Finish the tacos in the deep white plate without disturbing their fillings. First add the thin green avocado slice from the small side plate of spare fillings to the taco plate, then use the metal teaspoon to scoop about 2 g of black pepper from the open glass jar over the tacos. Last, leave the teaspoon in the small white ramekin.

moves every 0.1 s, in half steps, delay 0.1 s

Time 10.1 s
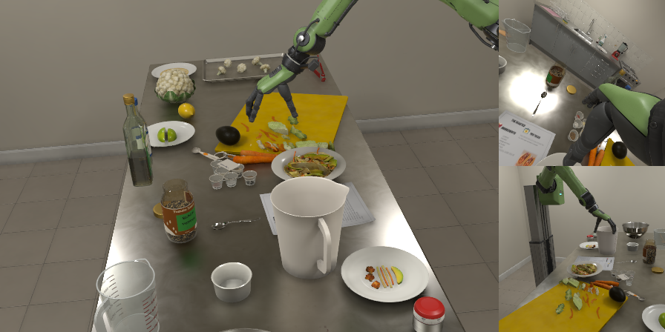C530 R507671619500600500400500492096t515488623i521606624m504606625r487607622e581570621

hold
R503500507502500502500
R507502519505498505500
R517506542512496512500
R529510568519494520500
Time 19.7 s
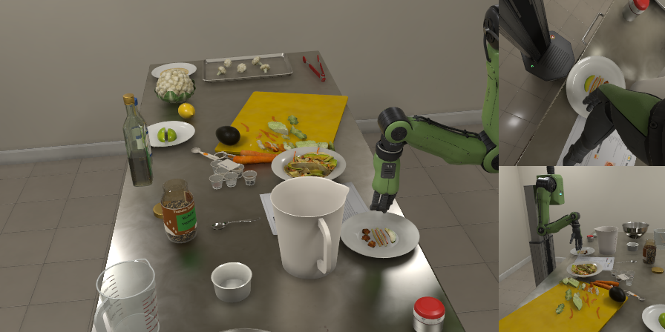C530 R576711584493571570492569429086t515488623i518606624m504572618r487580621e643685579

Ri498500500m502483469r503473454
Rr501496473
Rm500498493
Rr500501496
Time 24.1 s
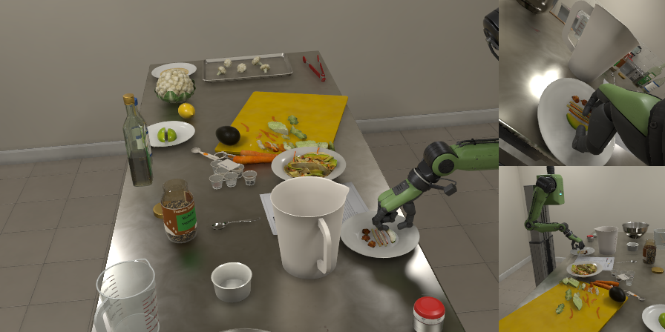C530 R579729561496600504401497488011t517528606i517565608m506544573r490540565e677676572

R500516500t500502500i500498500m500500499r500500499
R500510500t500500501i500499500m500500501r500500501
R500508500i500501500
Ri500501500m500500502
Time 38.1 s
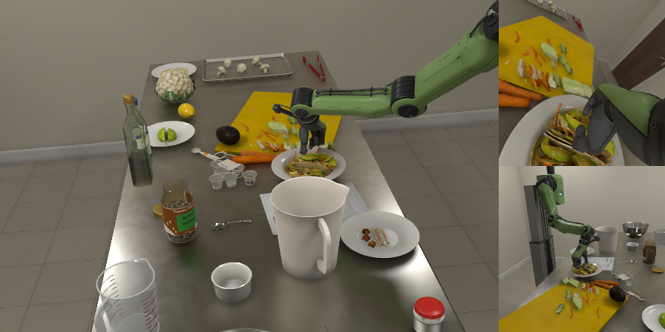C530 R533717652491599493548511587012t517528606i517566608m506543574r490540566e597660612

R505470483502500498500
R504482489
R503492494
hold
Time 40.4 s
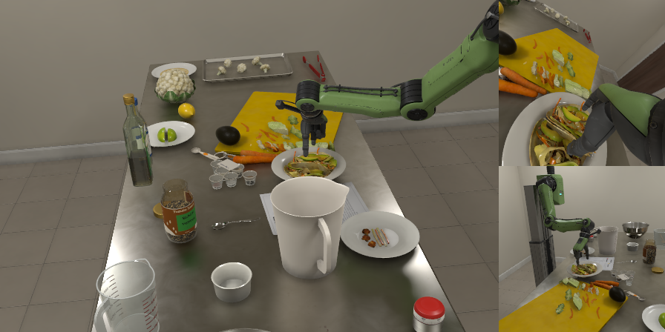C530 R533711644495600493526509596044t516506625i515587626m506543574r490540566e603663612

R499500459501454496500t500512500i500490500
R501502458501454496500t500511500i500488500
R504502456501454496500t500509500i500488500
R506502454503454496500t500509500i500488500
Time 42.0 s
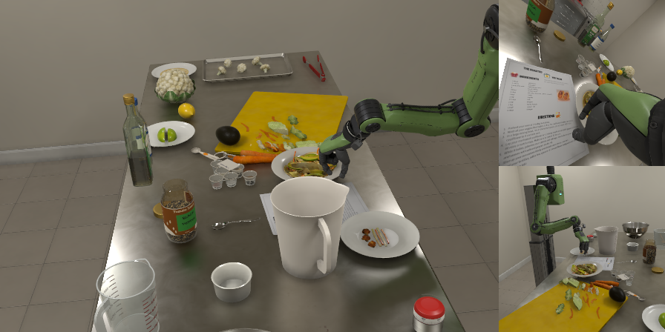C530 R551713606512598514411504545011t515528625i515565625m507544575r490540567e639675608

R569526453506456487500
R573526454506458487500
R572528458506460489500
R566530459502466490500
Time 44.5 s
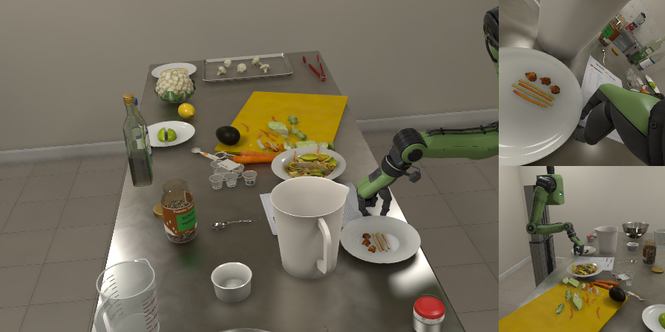C530 R571729578517598509402516507011t515528625i515565625m507544575r490540567e659681586

R495500446489502496500t500501499
R495500446487502496500
R495500446487502496500
R495500446487502496500
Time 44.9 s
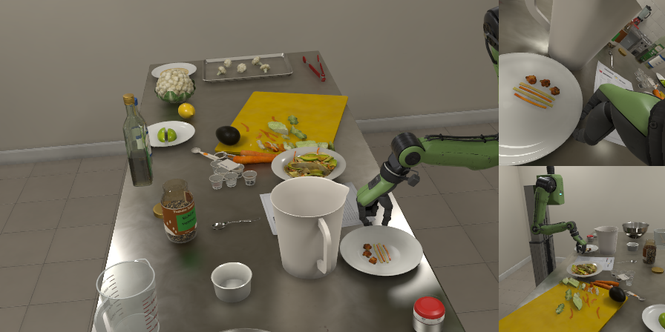C530 R570729566520598500402520506011t515529624i515565625m507544575r490540567e656683575

R497500447487504496500i500499500
R497500449486504498500t501504499i501495499m500500498r500500498
R498500453488502500500i501496499m500500497r500500497
R497500459490502500500t501503500m500500497r500500497
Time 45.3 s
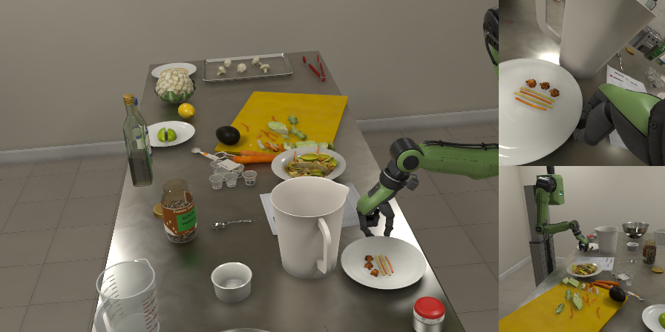C530 R570729556522597491403523507010t515529624i515564625m507543574r490540566e655684568

R497500469492502501500m500500497r500500497
R498500477494502501500m500500497
R500500488t500501500i500499500m500500497r500501498
R501500492
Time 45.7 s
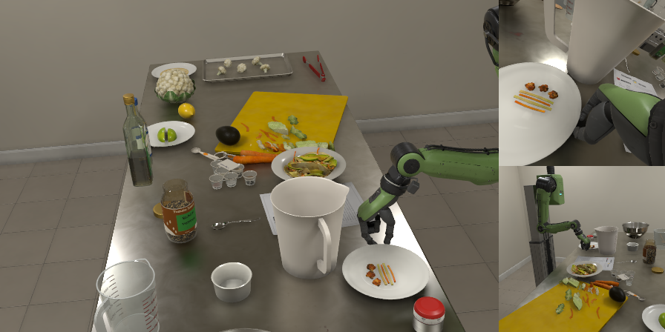C530 R569729549522596484403523507006t515532624i516562624m507544570r490540562e655684562

hold
Rt500499500i499501500
Rm500500501r500500501
Rt500498500
Ri500501500m500500502
R499498504t500498501i500502501r500499502
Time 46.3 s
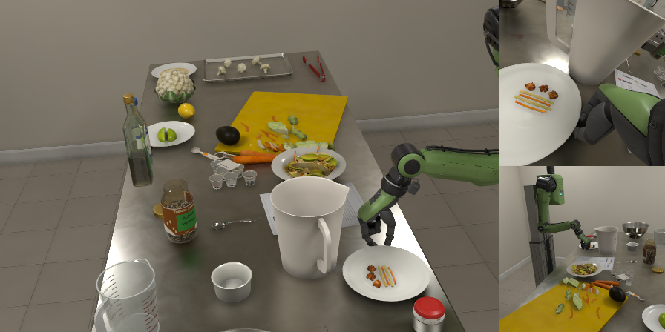C530 R569729548522596484403523506007t515531624i515562625m507544569r490541562e655684561

R500498510502500500500t500497501i500503501m499500502r500499503
R500492520506498501500t500497501i499504501m499499503r500499503
R500482535508498499500m500500502r500500502
R493470552512500502500t500498500m500500502
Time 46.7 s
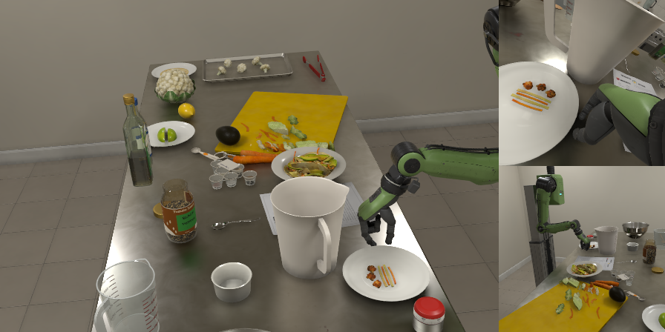C530 R569728552522597487403523506012t515528625i515566626m506543572r490540565e655684565

R478462565515502507500r500500501
R448468574516508511500m500500501
R421476578513514517500
R405470568508516522500
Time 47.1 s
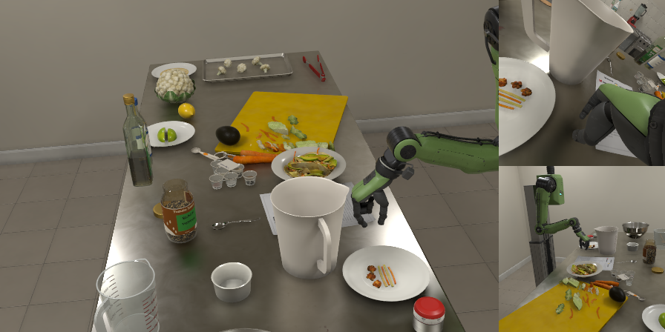C530 R561721566515599497402516512014t515526625i515567626m506543574r490540566e647684579

R399460555503516527500
R397452543501514529500
R398448535497514528500
R395446530493516527500
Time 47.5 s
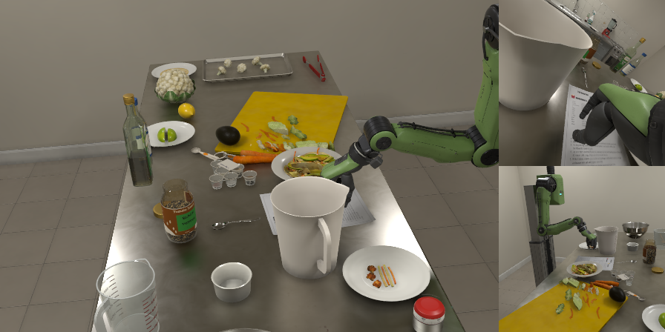C530 R539712577496600498403496524014t515526624i515567626m506543574r490540566e633683587

R392452528491516527500
R388466527485520526500
R385480528480524523500
R382496526475526518500
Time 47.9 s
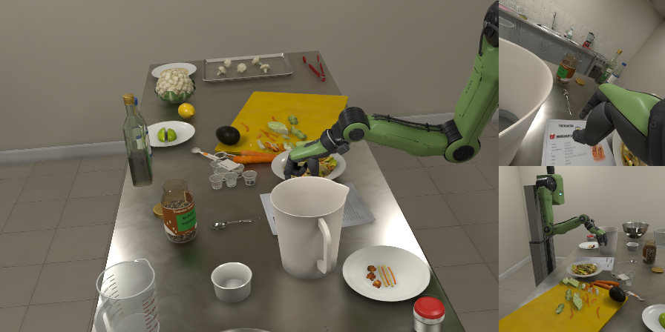C530 R517704582479597492408483536014t515526624i515567626m506543574r490540566e621681588

R382514522469528515500
R388534515466530510500
R399548511462530508500
R415558499460530505500
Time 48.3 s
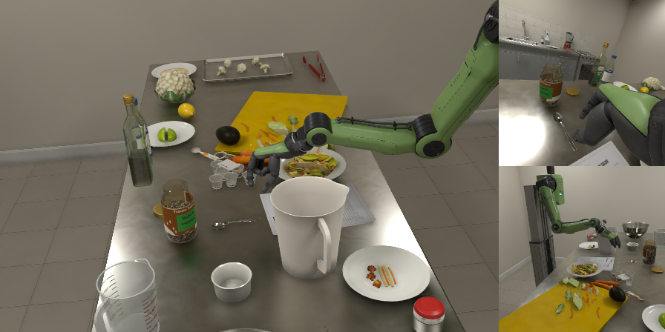C530 R489708586464590475422486560014t515526624i515567626m506543574r490540566e597673584

R435564490461528501500
R461558491472520499500
R483550495484510499500
R496536499
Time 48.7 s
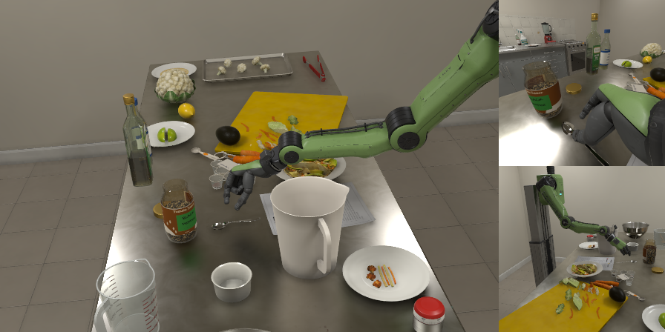C530 R476720583458582461434501575014t515526624i515567626m506543574r490540566e585666580

R502520500
R502508500
R502504500
hold
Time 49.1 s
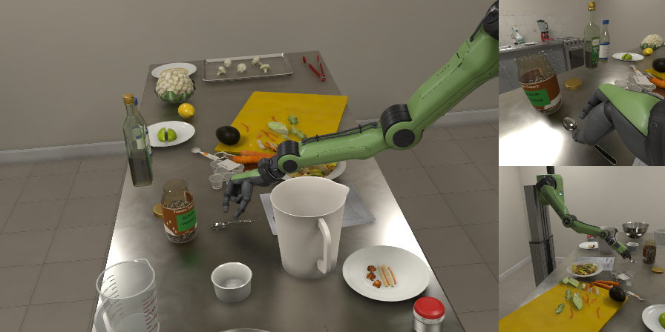C530 R476723583458581460434502575014t515526624i515567626m506543574r490540566e584665579

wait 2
R500504500
R500510498
R500518498
R500526498
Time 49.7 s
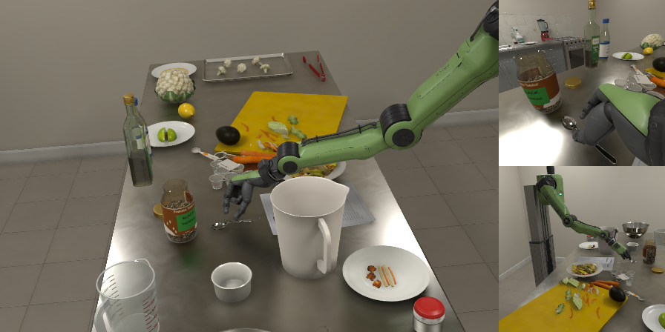C530 R476725583458581460434502575014t515526624i515567626m506543574r490540566e583664579

R500528498
R500524500
R500518500500500500500
R500512500
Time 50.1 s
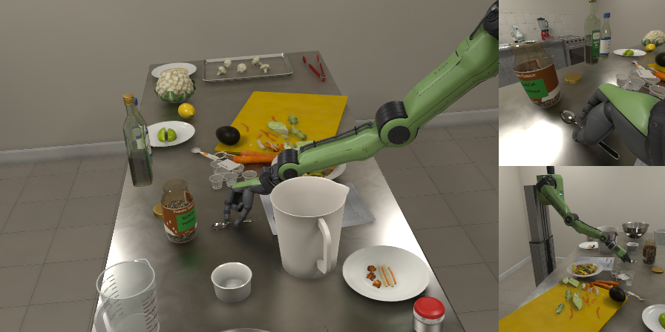C530 R476731583458581460434503575014t515526624i515567626m506543574r490540566e580661578

R502508500
hold
R502508498
hold
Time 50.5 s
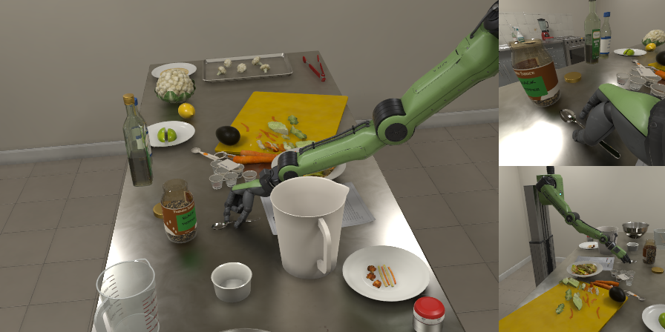C530 R476731583457581460433502575013t515526624i515566626m506543574r490540566e579661578

hold
R502502498t500506500i500494500
R502498498
R502498498i500493500
Rt500505500i501493500
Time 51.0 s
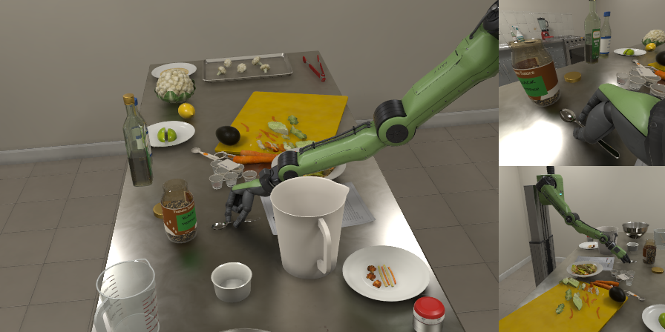C530 R476731583458581460434503575005t515532625i515561626m506543574r490540566e580662578

Rt500505500i501494500
Rt500505500i501493500
Rt500505500i501494499
Ri500496499
